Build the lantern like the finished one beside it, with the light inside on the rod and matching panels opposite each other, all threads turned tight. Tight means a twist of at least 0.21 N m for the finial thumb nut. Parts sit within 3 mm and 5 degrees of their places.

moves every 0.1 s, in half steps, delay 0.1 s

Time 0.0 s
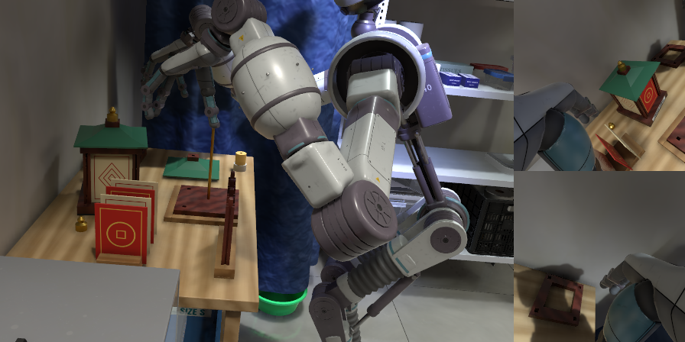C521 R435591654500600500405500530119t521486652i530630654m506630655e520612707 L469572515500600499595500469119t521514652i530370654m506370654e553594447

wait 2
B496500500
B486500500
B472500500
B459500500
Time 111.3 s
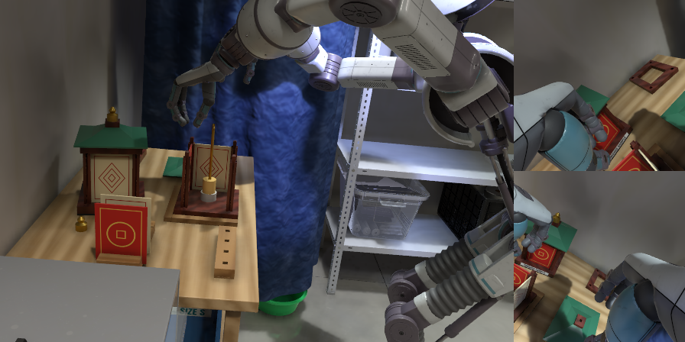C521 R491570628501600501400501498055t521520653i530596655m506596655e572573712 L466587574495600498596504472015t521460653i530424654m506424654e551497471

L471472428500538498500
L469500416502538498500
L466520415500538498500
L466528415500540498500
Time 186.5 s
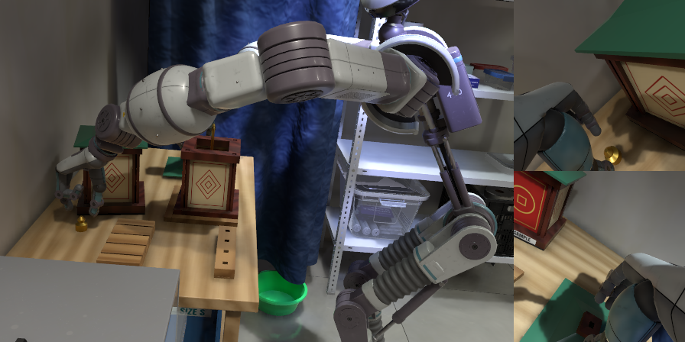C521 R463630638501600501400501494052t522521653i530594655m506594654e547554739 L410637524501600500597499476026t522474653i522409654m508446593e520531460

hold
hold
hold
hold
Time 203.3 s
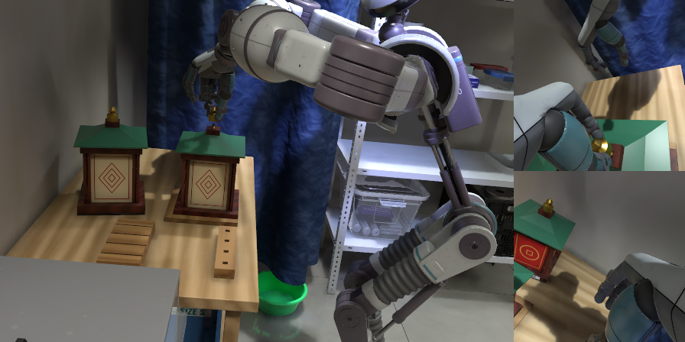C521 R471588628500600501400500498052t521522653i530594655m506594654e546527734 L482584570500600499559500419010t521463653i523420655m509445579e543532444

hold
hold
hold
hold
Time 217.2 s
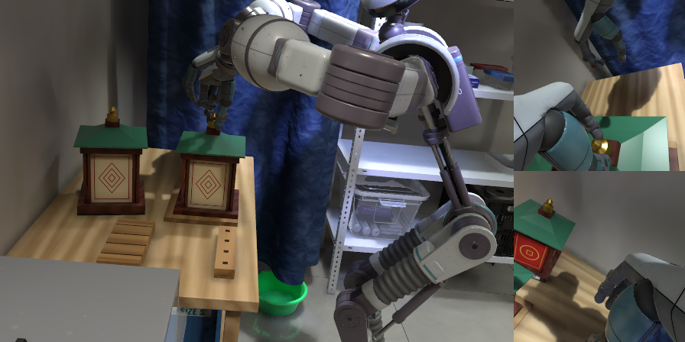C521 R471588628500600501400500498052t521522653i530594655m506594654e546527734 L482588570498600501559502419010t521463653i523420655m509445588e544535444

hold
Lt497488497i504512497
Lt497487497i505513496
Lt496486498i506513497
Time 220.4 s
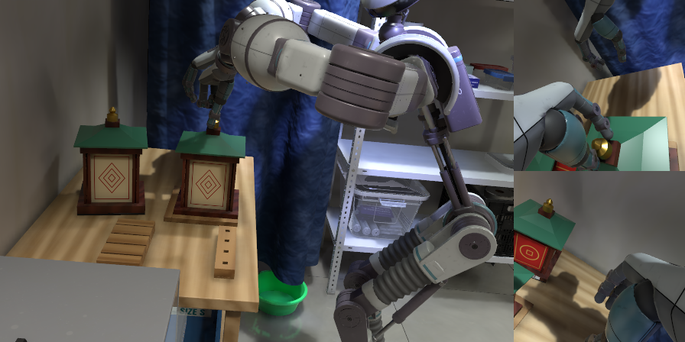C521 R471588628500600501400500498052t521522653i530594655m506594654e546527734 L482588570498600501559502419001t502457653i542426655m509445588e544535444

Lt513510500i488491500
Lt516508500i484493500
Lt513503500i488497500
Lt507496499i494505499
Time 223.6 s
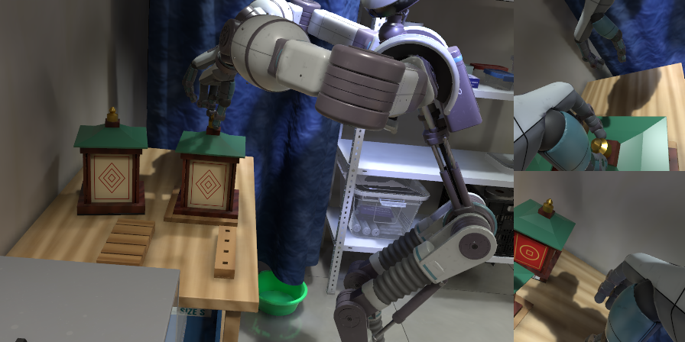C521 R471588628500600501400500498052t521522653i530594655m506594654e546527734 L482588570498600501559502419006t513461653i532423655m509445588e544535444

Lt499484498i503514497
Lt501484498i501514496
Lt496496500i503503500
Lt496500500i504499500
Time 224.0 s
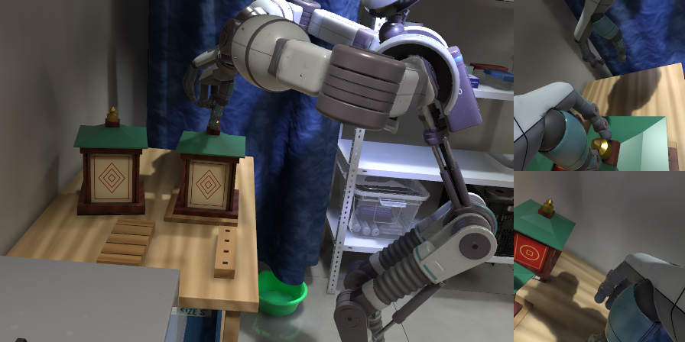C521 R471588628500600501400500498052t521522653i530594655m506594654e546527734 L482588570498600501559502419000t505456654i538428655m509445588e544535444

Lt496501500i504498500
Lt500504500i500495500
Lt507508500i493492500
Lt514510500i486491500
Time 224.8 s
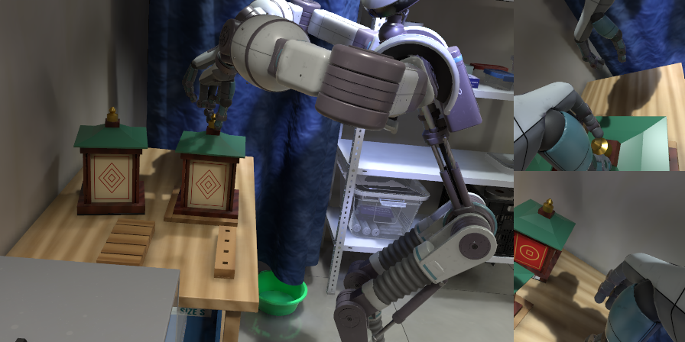C521 R471588628500600501400500498052t521522653i530594655m506594654e546527734 L482588570498600501559502419011t520464653i524419655m509445588e544535444

Lt502487498i501513498
Lt499488497
Lt498488497i503512497
Lt497487497i505512497
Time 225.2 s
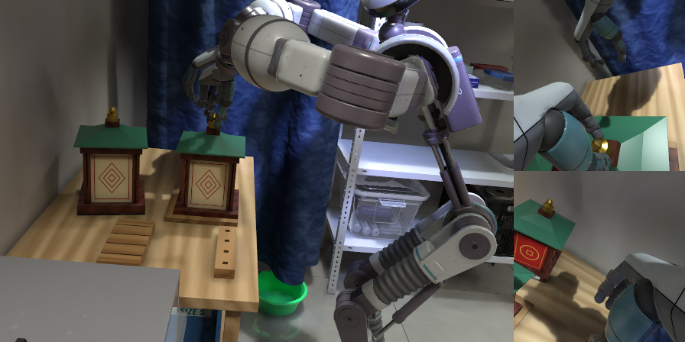C521 R471588628500600501400500498052t521522653i530594655m506594654e546527734 L482588570498600501559502419010t519463654i524420655m509445588e544535444

Lt496486498i506513497
Lt496485498i505514497
Lt497484498i504514497
Lt499484498i503514497
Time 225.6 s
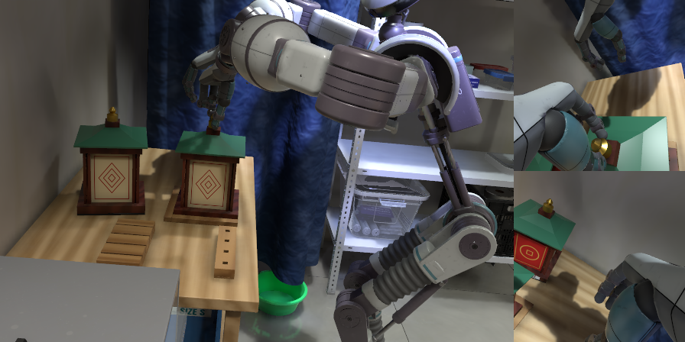C521 R471588628500600501400500498052t521522653i530594655m506594654e546527734 L482588570498600501559502419005t511460654i533424655m509445588e544535444

Lt501484498i502514497
Lt502485498
Lt496498500i503501500
Lt495501500i504498500
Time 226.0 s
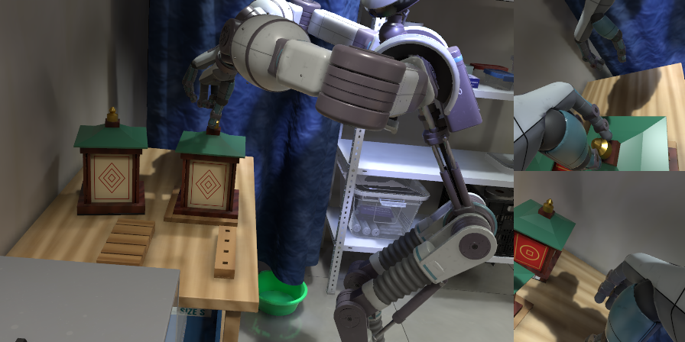C521 R471588628500600501400500498052t521522653i530594655m506594654e546527734 L482588570498600501559502419000t505456654i539428655m509445588e544535444

Lt498503500i503496500
Lt504506500i497493500
Lt512509500i489491500
Lt516509500i484492500
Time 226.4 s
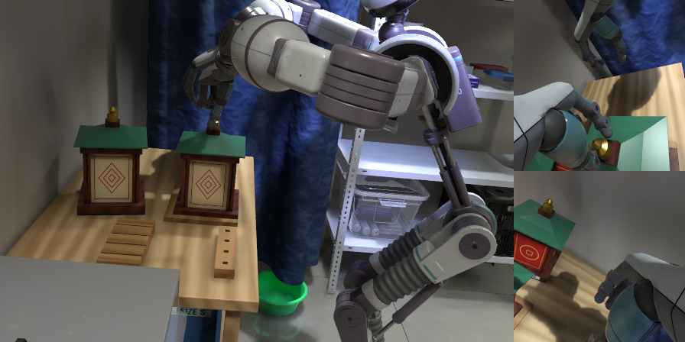C521 R471588628500600501400500498052t521522653i530594655m506594654e546527734 L482588570498600501559502419008t508461654i536421655m509445588e544535444

Lt513505499i487496499
Lt508498499i493503499
Lt504490498i499510498
Lt502487498i501513498
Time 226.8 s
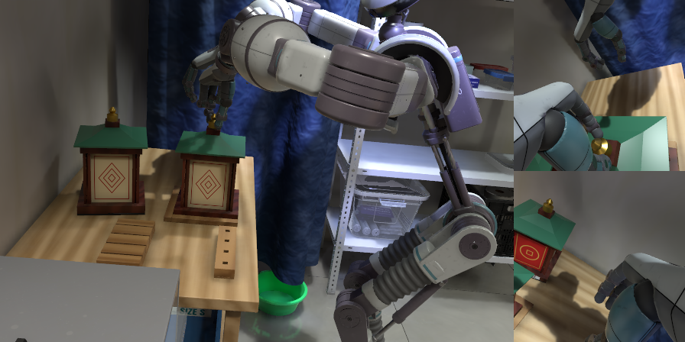C521 R471588628500600501400500498052t521522653i530594655m506594654e546527734 L482588570498600501559502419011t521464653i524420655m509445588e544535444

Lt499488498i502512498
Lt498488497
Lt497488497i504512497
Lt497487497i505513496
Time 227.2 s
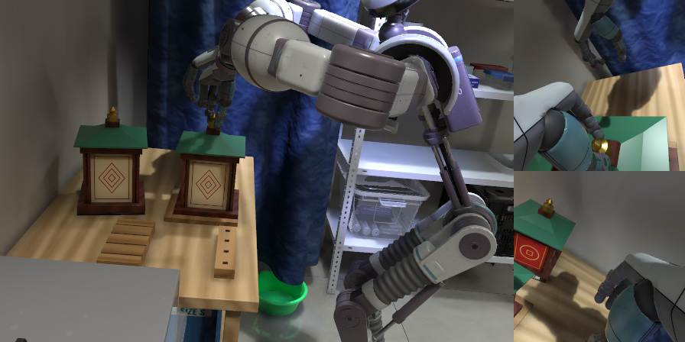C521 R471588628500600501400500498052t521522653i530594655m506594654e546527734 L482588570498600501559502419009t518463653i525421655m509445588e544535444

Lt496486498i505513497
Lt497485498i505514497
Lt498484498i504514497
Lt499484498i502514496
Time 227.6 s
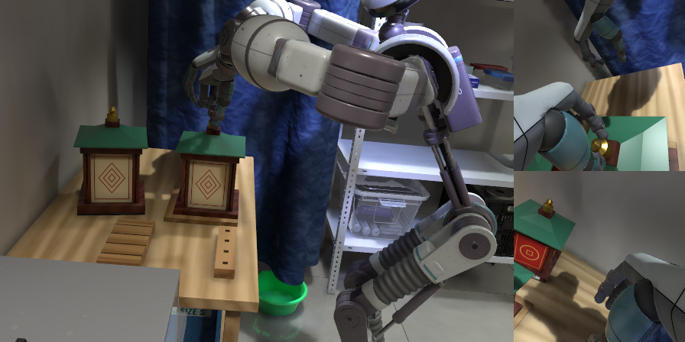C521 R471588628500600501400500498052t521522653i530594655m506594654e546527734 L482588570498600501559502419004t510459654i535425655m509445588e544535444

Lt501484498i500514496
Lt496497500i503502500
Lt495500500i504499500
Lt496502500i503497500
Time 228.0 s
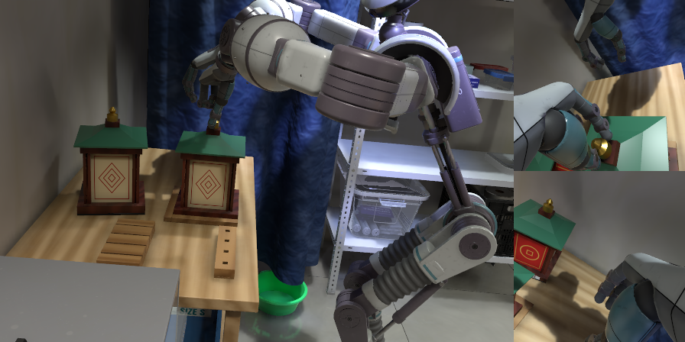C521 R471588628500600501400500498052t521522653i530594655m506594654e546527734 L482588570498600501559502419000t503456654i540427655m509445588e544535444

Lt501505500i499495500
L500502500t509508500i492492500
Lt515509500i486491500
Lt516508499i486493500
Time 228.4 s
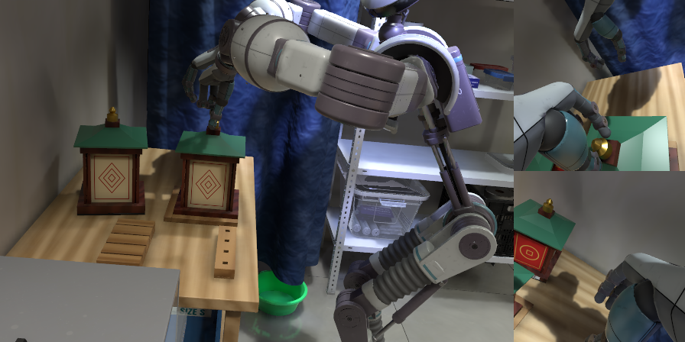C521 R471588628500600501400500498052t521522653i530594655m506594654e546527734 L482589570498600501559502419011t511463654i533419655m509445588e544535444

Lt510501499i491500499
Lt505493499i496508499
Lt503487498i500513498
Lt499487498i501513498
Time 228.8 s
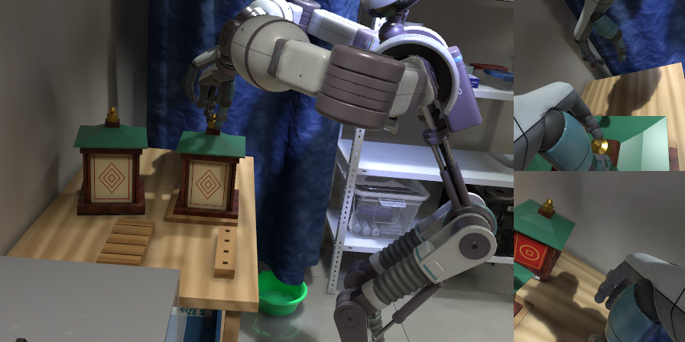C521 R471588628500600501400500498052t521522653i530594655m506594654e546527734 L482589570498600501559502419010t521463653i523420655m509445588e544535444

Li502512497
Lt498488497i504512497
Lt497487497i505512497
Lt496486497i505513497
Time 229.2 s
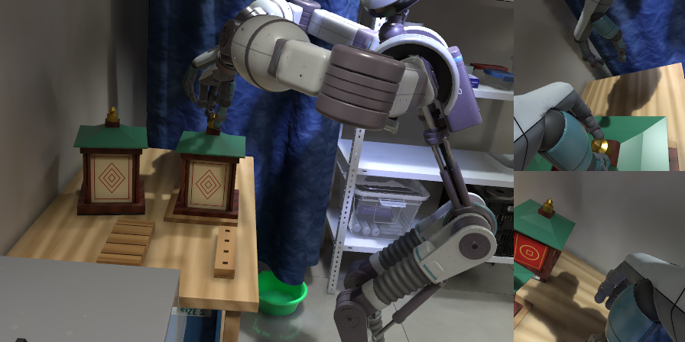C521 R471588628500600501400500498052t521522653i530594655m506594654e546527734 L482589570498600501559502419008t516462653i528421655m509445588e544535444

Lt496485498i505514497
Lt497484498i504514497
Lt498484498i503514496
Lt501484498i502514496
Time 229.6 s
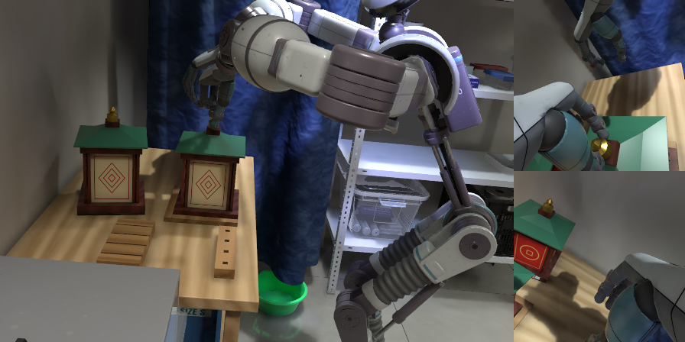C521 R471588628500600501400500498052t521522653i530594655m506594654e546527734 L482588570498600501559502419002t508458654i535425655m509445588e544535444

Lt497496500i504503500
Lt496499500i504500500
Lt495501500i504498500
Lt499503500i501496500
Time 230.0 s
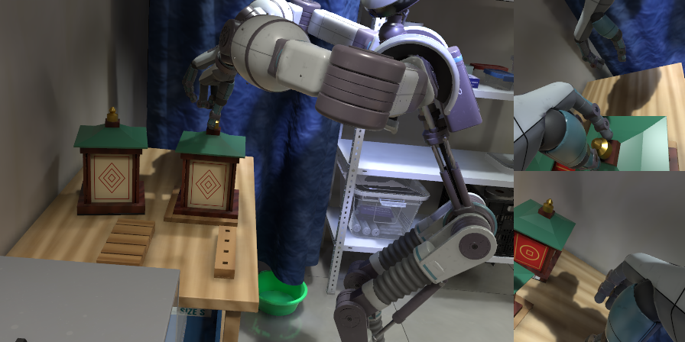C521 R471588628500600501400500498052t521522653i530594655m506594654e546527734 L482588570498600501559502419000t503456654i541427655m509445588e544535444

Lt506507500i495493500
Lt513510500i487491500
Lt516509500i484492500
Lt512504499i488497499
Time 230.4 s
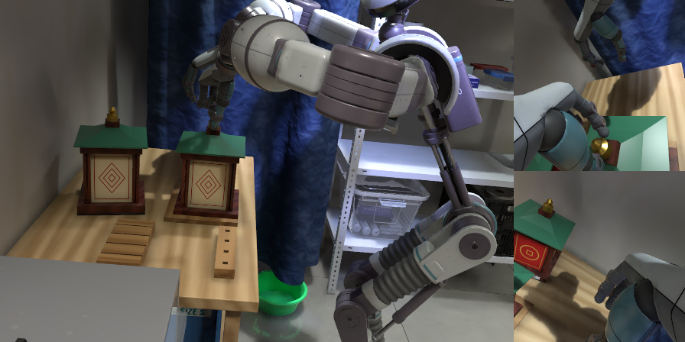C521 R471588628500600501400500498052t521522653i530594655m506594654e546527734 L482589570498600501559502419015t517466654i527416655m509445588e544535444

Lt507496499i495505499
Lt503489498i499512498
Lt502487498i501513498
Lt499488498i502512498
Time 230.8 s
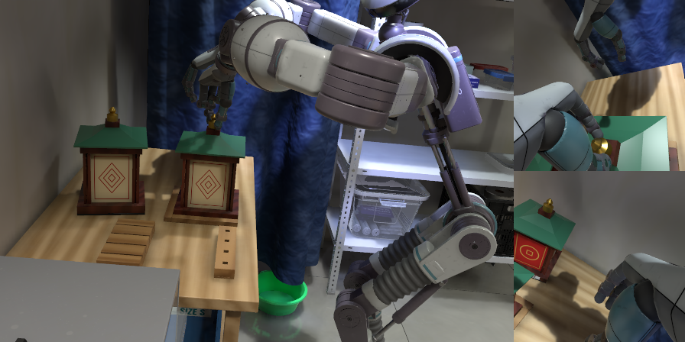C521 R471588628500600501400500498052t521522653i530594655m506594654e546527734 L482588570498600501559502419010t521463653i523420655m509445588e544535444

Lt498488497i503512497
Lt497487497i504512497
Lt496487497i505513496
Lt496485498i505513497
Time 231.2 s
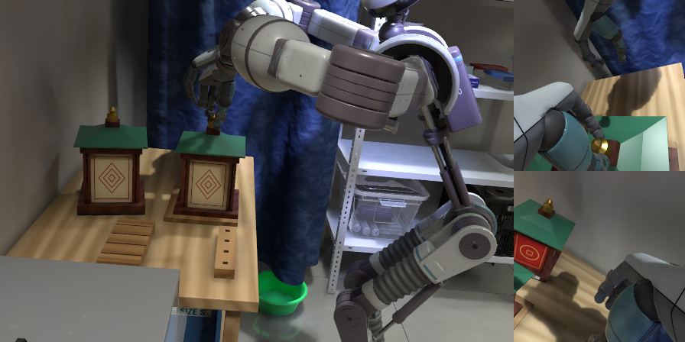C521 R471588628500600501400500498052t521522653i530594655m506594654e546527734 L482589570498600501559502419008t515462653i529422655m509445588e544535444

Lt497485498i505514497
Lt498484498i504514497
Lt500484498i502514497
Lt502485498i500514496
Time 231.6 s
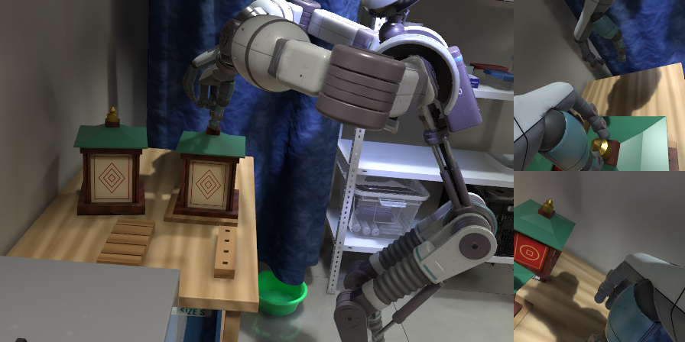C521 R471588628500600501400500498052t521522653i530594655m506594654e546527734 L482588570498600501559502419001t507457654i536426655m509445588e544535444

Lt496498500i503501500
Lt495501500i505498500
Li503497500
Lt502505500i498494500
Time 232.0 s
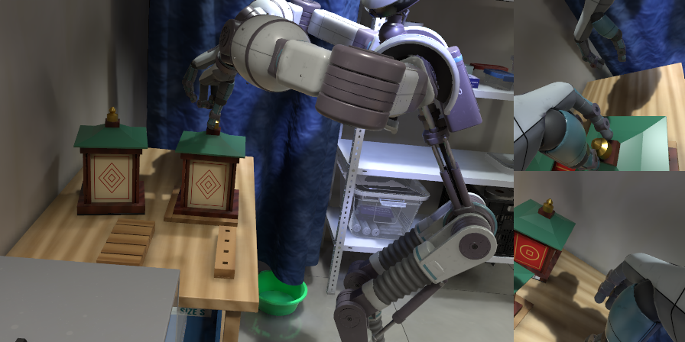C521 R471588628500600501400500498052t521522653i530594655m506594654e546527734 L482588570498600501559502419001t502457654i541426655m509445588e544535444

Lt510508500i490491500
Lt516510500i485491500
Lt515506499i486495500
Lt509500499i492502499
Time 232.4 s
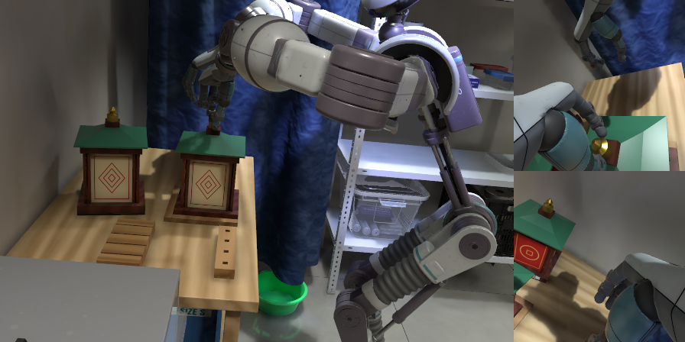C521 R471588628500600501400500498052t521522653i530594655m506594654e546527734 L482589570498600501559502419015t517466654i527416655m509445588e544535444

Lt505492498i498509498
Lt502487498i500513498
Lt499488498i501513498
Lt498488498i502512498
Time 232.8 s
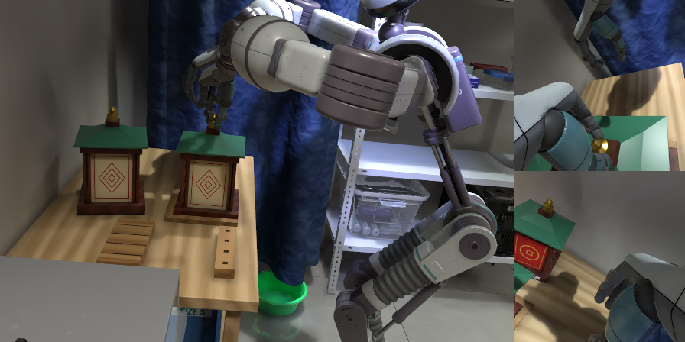C521 R471588628500600501400500498052t521522653i530594655m506594654e546527734 L482588570498600501559502419010t520463653i523420655m509445588e544535444

Lt497488497i504512497
Lt497487497i505512496
Lt497486497i506513496
Lt497485498i505513497
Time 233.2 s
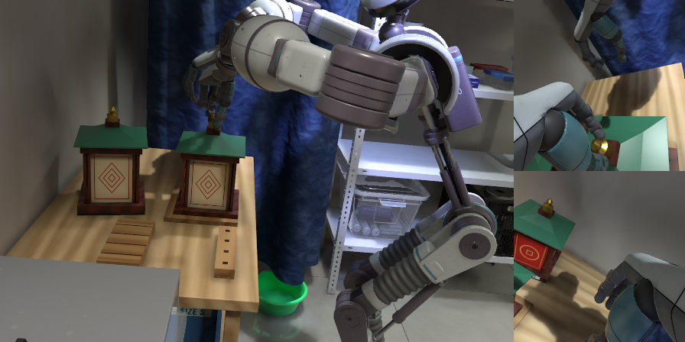C521 R471588628500600501400500498052t521522653i530594655m506594654e546527734 L482589570498600501559502419008t515462653i529422655m509445588e544535444

Lt497484498i504514497
Lt499484498i503514497
Lt501484499i501514497
Lt496497500i503503500
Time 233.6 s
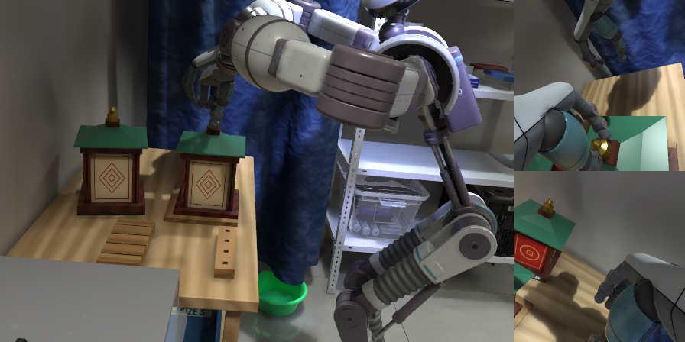C521 R471588628500600501400500498052t521522653i530594655m506594654e546527734 L482588570498600501559502419000t506456654i538428655m509445588e544535444

Lt496500500i504499500
Lt496501500i504498500
Lt500504500i501496500
Lt507507500i493492500
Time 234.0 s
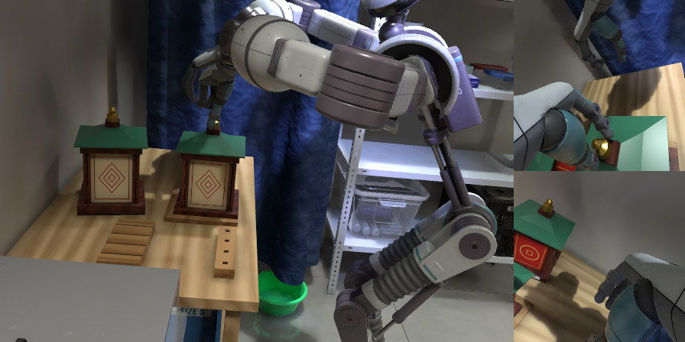C521 R471588628500600501400500498052t521522653i530594655m506594654e546527734 L482589570498600501559502419003t502459654i541425655m509445587e544535444

Lt514509500i486491500
Lt516508499i484493499
Lt512503499i490499499
Lt506494499i496506499
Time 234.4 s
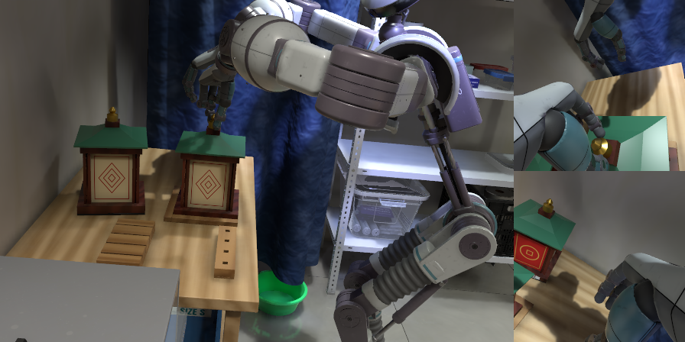C521 R471588628500600501400500498052t521522653i530594655m506594654e546527734 L482589570498600501559502419015t519466653i525417655m509445588e544535444

Lt503488498i500512498
Lt502487498i501513498
Lt499488498
Lt497488497i503512497
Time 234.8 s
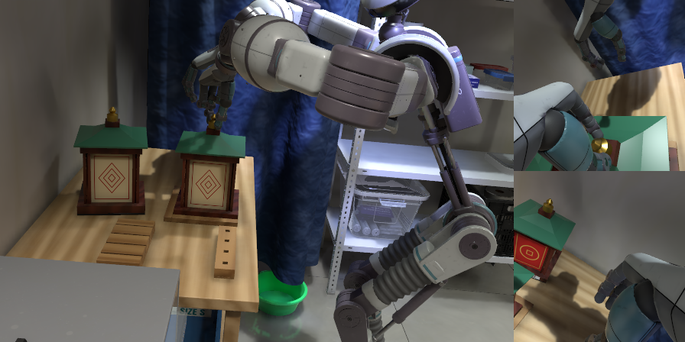C521 R471588628500600501400500498052t521522653i530594655m506594654e546527734 L482588570498600501559502419010t521463654i524420655m509445588e544535444

Lt496487497i505512497
Lt496486497i506513497
Lt496485498i505514497
Lt497484498i504514497
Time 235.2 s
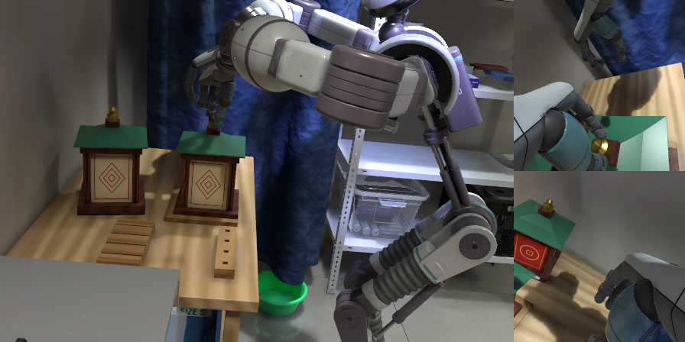C521 R471588628500600501400500498052t521522653i530594655m506594654e546527734 L482588570498600501559502419007t513461654i531423655m509445588e544535444

Lt498484498i503514497
Lt500484498i502514497
L498502500t502485498i500513496
Lt496498500i503501500
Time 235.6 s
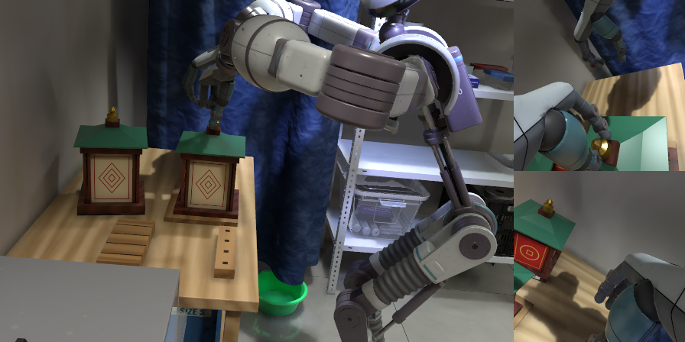C521 R471588628500600501400500498052t521522653i530594655m506594654e546527734 L482588570498600501559502419000t506456654i538428655m509445588e544535444

Lt495501500i504498500
Lt498503500i503496500
Lt504506500i497493500
Lt512509500i489490500
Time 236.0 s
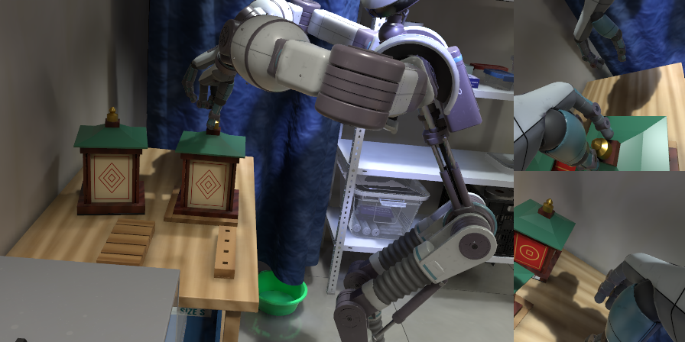C521 R471588628500600501400500498052t521522653i530594655m506594654e546527734 L482589570498600501559502419003t503458654i540424655m509445588e544535444

Lt516509500i484491500
Lt513505499i487496499
Lt508498499i493504499
Lt504490498i499510498
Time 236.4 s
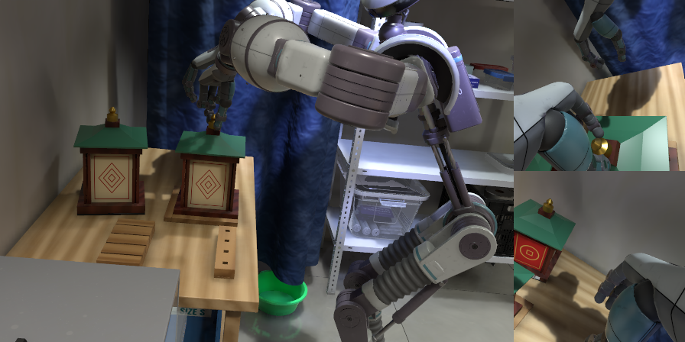C521 R471588628500600501400500498052t521522653i530594655m506594654e546527734 L482589570498600501559502419014t520465653i524418655m509445588e544535444

Lt503487498i501513498
Lt499488498i502512498
hold
Lt497488497i504512497
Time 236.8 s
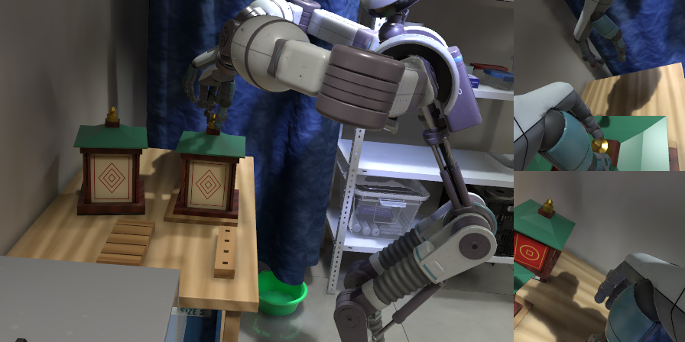C521 R471588628500600501400500498052t521522653i530594655m506594654e546527734 L482589570498600501559502419010t519463654i525421655m509445588e544535444

Lt497487497i505512497
Lt496485498i505513497
Lt497484498i505514497
Lt498484498i504514497
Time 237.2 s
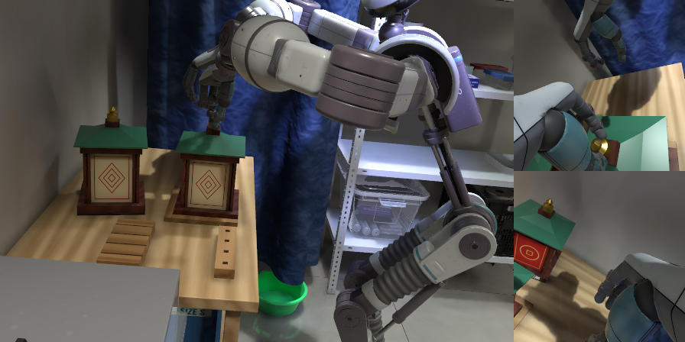C521 R471588628500600501400500498052t521522653i530594655m506594654e546527734 L482589570498600501559502419006t512461654i532423655m509445588e544535444

Lt499484498i502514497
Lt501485498i500513496
Lt496497500i503502500
Lt495500500i504499500
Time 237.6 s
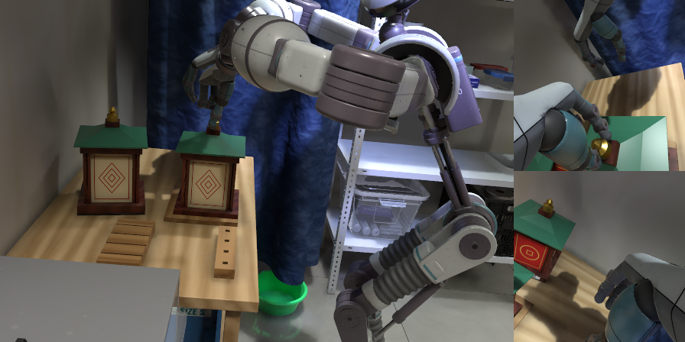C521 R471588628500600501400500498052t521522653i530594655m506594654e546527734 L482588570498600501559502419000t505456654i538428655m509445588e544535444

Lt496501500i504497500
Lt501504500i499494500
Lt509507500i492491500
Lt516509500i486491500
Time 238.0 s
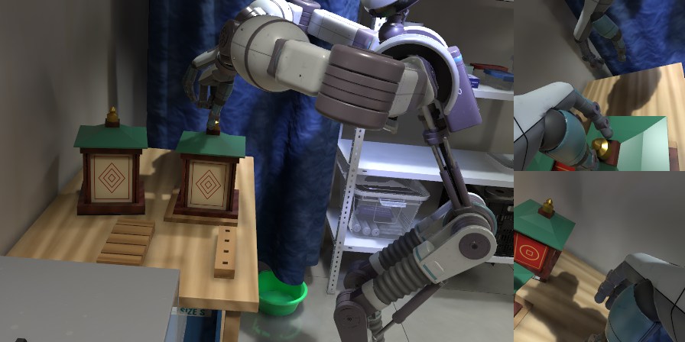C521 R471588628500600501400500498052t521522653i530594655m506594654e546527734 L482589570498600501559502419006t505460654i538422655m509445588e544535444

Lt516508499i486494500
Lt510501499i491501499
Lt505493498i497508498
Lt502487498i500513498
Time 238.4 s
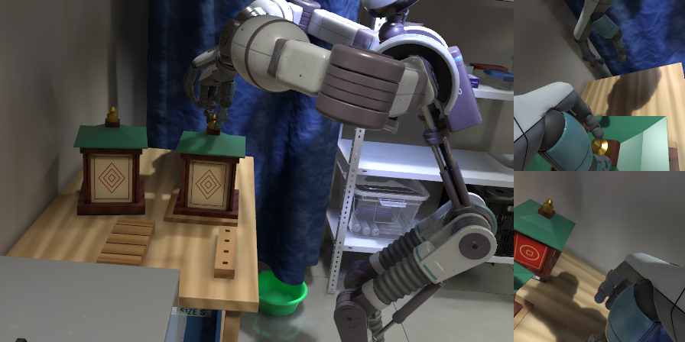C521 R471588628500600501400500498052t521522653i530594655m506594654e546527734 L482589570498600501559502419012t521465653i524419654m509445588e544535444

Lt499487498i501513498
Li502512498
Lt497488497i503512497
Lt497487497i504512497
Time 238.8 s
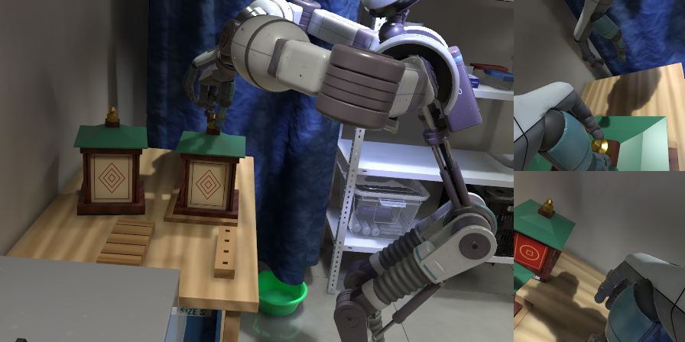C521 R471588628500600501400500498052t521522653i530594655m506594654e546527734 L482589570498600501559502419009t519463654i525421655m509445588e544535444

Lt496486497i505513496
Lt497485498i506513497
Lt497484498i505514497
Lt499484498i503514497
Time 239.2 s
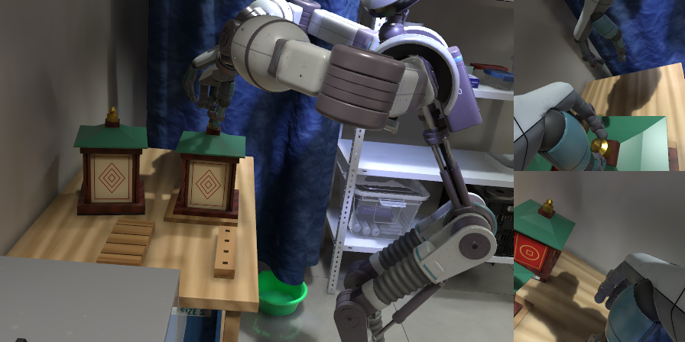C521 R471588628500600501400500498052t521522653i530594655m506594654e546527734 L482589570498600501559502419005t511460654i534424655m509445588e544535444

Lt501484498i501514497
Lt496496500i503503500
Lt496499500i504500500
Lt495501500i504498500
